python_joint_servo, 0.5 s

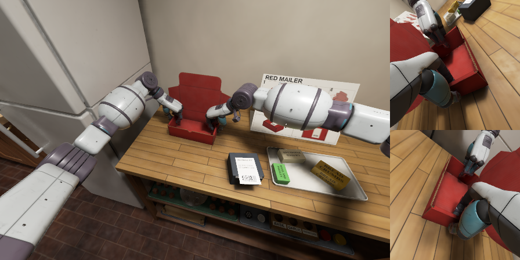R joints 97 47 -88 97 78 -48 -11, 755 -127 50, 8 -10 -99, 50 87 -5, 4, tips 23 41 153, 25 76 154, 9 55 79. L joints 78 22 -44 65 82 -85 -76, 835 89 41, 12 -3 -99, 19 98 -1, 0, tips 21 -45 153, 25 -68 152, 9 -57 75. Torso joints 486. Base. Head -2 44. Camera 191 -3 594, 71 -2 -70, -3 -100 0
right.servo_j([1.691, 0.813, -1.528, 1.701, 1.358, -0.836, -0.189])
right.gripper.move(0.004)
right.move_thumb(0.023, 0.041, 0.153)
right.move_index(0.025, 0.076, 0.154)
right.move_middle(0.009, 0.055, 0.079)
left.servo_j([1.365, 0.388, -0.764, 1.134, 1.439, -1.482, -1.329])
left.gripper.move(0.000)
left.move_thumb(0.021, -0.045, 0.153)
left.move_index(0.025, -0.068, 0.152)
left.move_middle(0.009, -0.057, 0.075)
torso.move(0.486)
base.move(0.000, 0.000, 0.000)
head.move(-0.029, 0.776)

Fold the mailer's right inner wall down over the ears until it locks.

right.servo_j([1.716, 0.775, -1.542, 1.676, 1.337, -0.935, -0.170])
right.gripper.move(0.000)
right.move_thumb(0.025, 0.062, 0.146)
right.move_index(0.028, 0.055, 0.146)
right.move_middle(0.009, 0.055, 0.080)
left.servo_j([1.360, 0.379, -0.767, 1.108, 1.441, -1.478, -1.343])
left.move_thumb(0.024, -0.070, 0.143)
left.move_index(0.027, -0.055, 0.146)
left.move_middle(0.009, -0.056, 0.079)
torso.move(0.485)
